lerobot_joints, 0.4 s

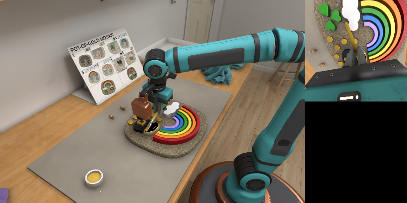R joints -42 -13 117 -7 80 -62, 405 277 99, 4 -13 -99, -96 -27 0, 10. Camera -124 783 645, 61 -55 -57, -65 -76 2
{"j1.pos": -42.5, "j2.pos": -13.0, "j3.pos": 117.0, "j4.pos": -7.3, "j5.pos": 79.6, "j6.pos": -61.5, "grip.pos": 9}

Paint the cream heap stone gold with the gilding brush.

{"j1.pos": -43.0, "j2.pos": -13.4, "j3.pos": 117.4, "j4.pos": -7.5, "j5.pos": 79.9, "j6.pos": -61.0, "grip.pos": 6}
